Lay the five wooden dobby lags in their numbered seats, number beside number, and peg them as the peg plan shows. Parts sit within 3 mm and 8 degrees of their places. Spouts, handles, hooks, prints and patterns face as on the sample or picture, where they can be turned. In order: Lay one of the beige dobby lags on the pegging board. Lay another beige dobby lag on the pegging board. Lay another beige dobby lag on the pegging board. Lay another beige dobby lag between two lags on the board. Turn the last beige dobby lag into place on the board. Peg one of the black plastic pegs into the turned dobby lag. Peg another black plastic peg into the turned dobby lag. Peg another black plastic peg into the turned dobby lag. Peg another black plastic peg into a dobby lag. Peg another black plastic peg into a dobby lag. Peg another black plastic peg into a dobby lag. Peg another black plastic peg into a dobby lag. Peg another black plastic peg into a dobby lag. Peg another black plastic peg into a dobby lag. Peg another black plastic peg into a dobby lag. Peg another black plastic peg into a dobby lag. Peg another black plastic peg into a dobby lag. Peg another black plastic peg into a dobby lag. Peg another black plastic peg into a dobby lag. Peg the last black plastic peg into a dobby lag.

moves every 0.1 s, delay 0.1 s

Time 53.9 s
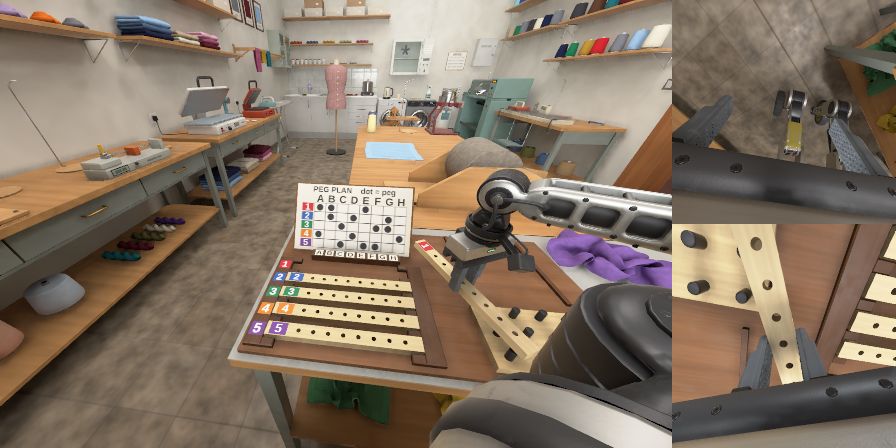C533 R566593333500600500406500467028e617534281 L411568255500600500581500559110e393495188 E464533

R461500515500481500500
R461500518500482500500
R461500518500482500500
R461500518500481500500
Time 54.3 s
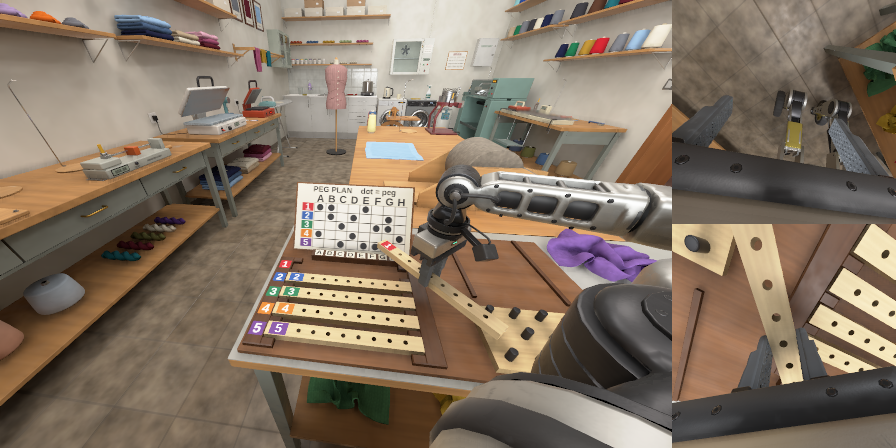C533 R549593339500600500419500442028e611534298 L411568255500600500581500559110e393495188 E464533

R461500518500481501500
R462500518500482501500
R462499518501482500500
R462499518501481500500
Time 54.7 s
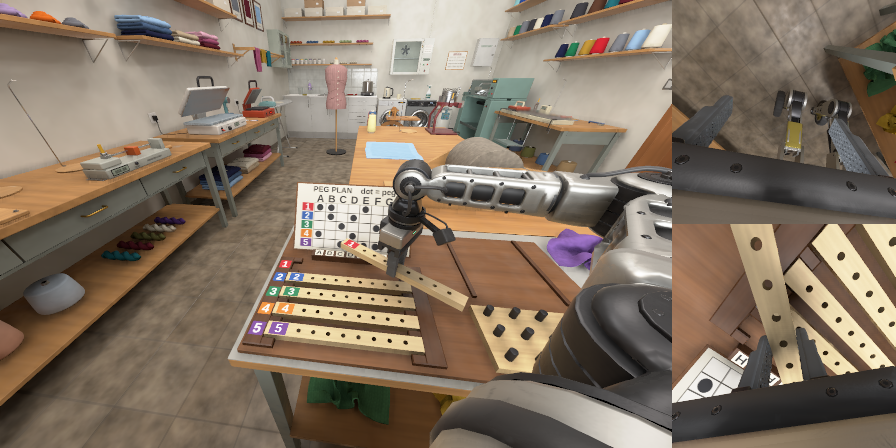C533 R533594347500600499438500422028e599536314 L411568255500600500581500559110e393495188 E464533

R461499518500481501500e467500528
R462501518500482501500e467499525
R464505517501482500500e467499522
R469510515501482500500e470503517
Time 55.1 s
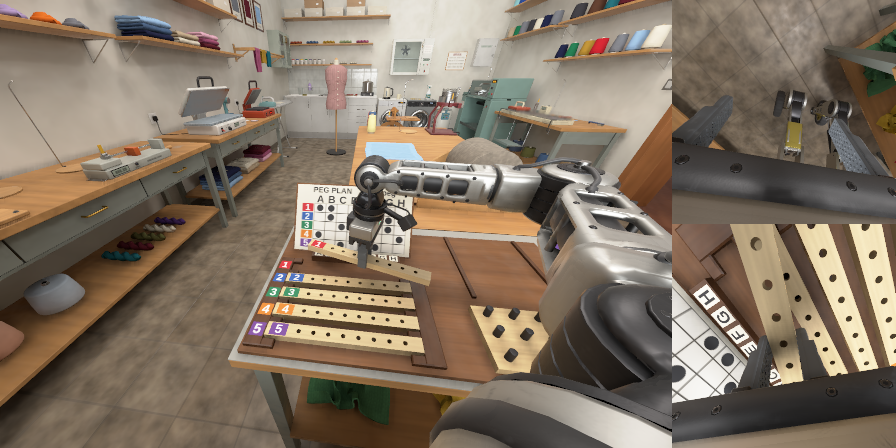C533 R516594355500600499462499407028e585537327 L412568255500600500581500559110e393494188 E464533

R480515510501482500500
R491519504500483501500
R498513501500489501500
hold
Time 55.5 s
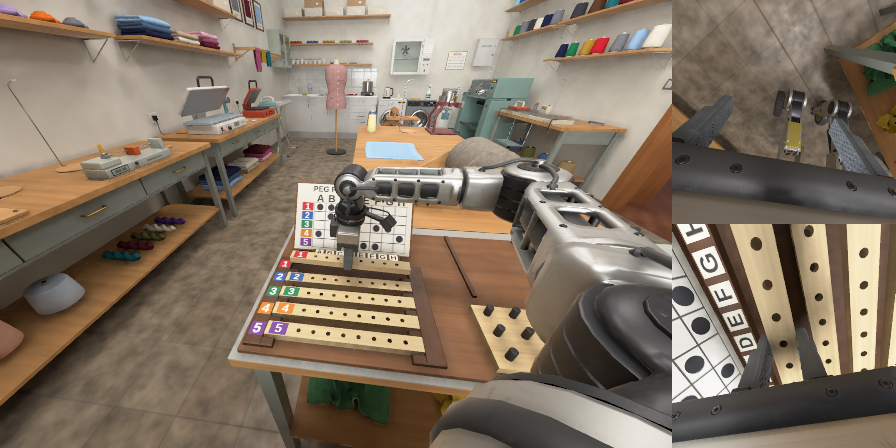C533 R509601358500600500487500401028e576539332 L411567255500600500581500559110e393494188 E464533

hold
hold
hold
R500504500
R500509499
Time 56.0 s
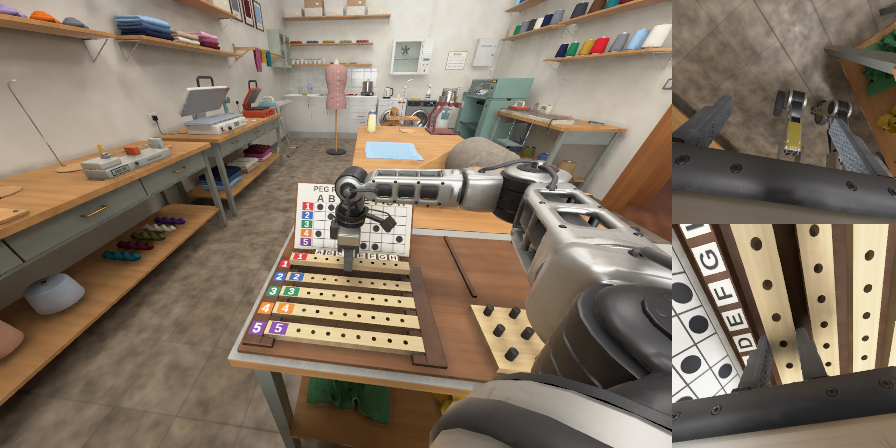C533 R509601358500600500488500401028e576539332 L411567255500600500581500559110e393495188 E464533

R500511499
R500509500
R500507500
R500506500
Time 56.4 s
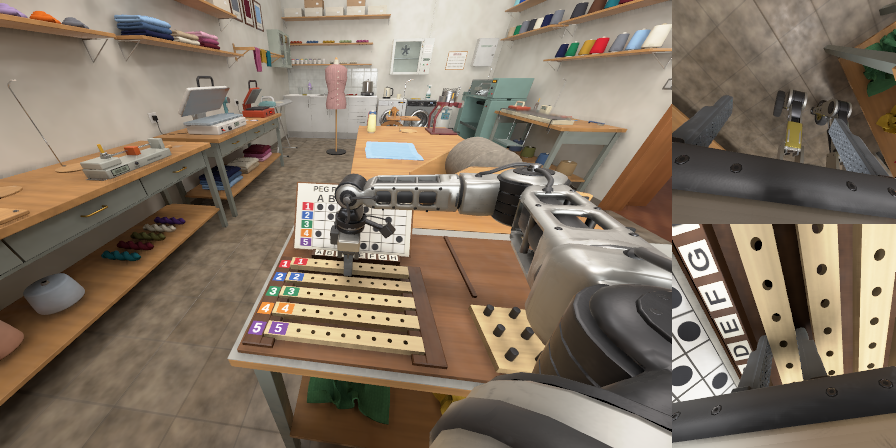C533 R509605358500600500488500401028e576540332 L412567255500600500581500559110e393495188 E464533

R500504500
hold
R500500500500500500500
hold
R500500500500500500510
R500500500500500500508
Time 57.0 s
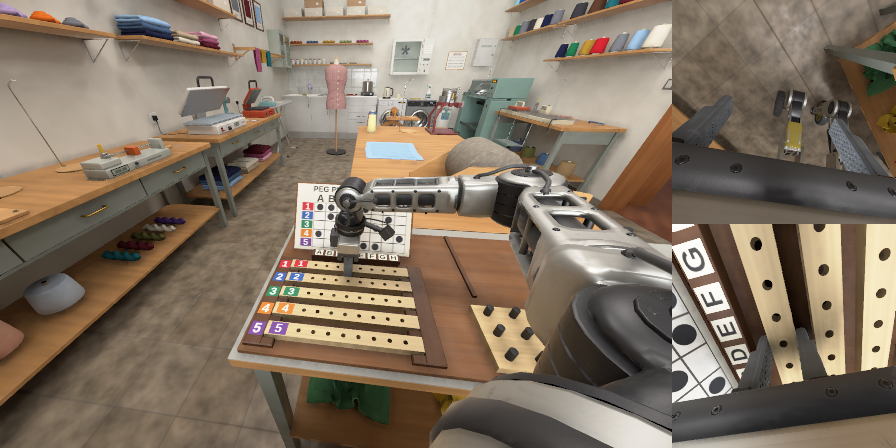C533 R509607358500600500488500401028e575541332 L411567255500600500581500559110e393495188 E464533

hold
hold
R500499500
R500491500
